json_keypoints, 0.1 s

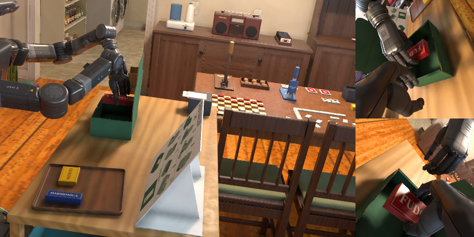R 559 158 110, 20 0 -98, -2 100 0, 52, tips 14 13 124, 21 80 125, 4 81 125, -12 81 122, -28 77 109. L 524 295 142, 23 8 -97, -35 94 0, 30, tips 15 -24 124, 21 -69 126, 4 -69 125, -12 -70 121, -27 -72 109. Base. Camera 772 -1620 779, 2 93 -38, 99 2 12
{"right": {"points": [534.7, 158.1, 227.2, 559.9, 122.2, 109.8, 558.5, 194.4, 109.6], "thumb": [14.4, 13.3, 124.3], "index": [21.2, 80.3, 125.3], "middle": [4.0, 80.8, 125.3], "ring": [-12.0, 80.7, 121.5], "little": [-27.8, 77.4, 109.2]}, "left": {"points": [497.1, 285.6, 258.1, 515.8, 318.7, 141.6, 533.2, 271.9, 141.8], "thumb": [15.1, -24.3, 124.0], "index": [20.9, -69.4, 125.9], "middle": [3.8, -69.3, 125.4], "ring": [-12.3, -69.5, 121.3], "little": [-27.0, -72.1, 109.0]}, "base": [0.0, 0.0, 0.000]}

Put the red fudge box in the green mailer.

{"right": {"points": [534.8, 154.5, 206.9, 559.9, 126.5, 89.4, 558.8, 183.8, 89.5], "thumb": [14.9, 28.2, 122.2], "index": [21.0, 71.5, 124.5], "middle": [4.0, 76.6, 124.5], "ring": [-12.6, 77.8, 121.0], "little": [-27.8, 77.2, 109.2]}, "left": {"points": [497.1, 285.5, 258.2, 515.7, 318.8, 141.6, 533.2, 271.7, 141.8], "thumb": [15.2, -23.6, 124.0], "index": [20.9, -69.7, 125.9], "middle": [3.7, -69.6, 125.4], "little": [-27.0, -72.2, 109.1]}}
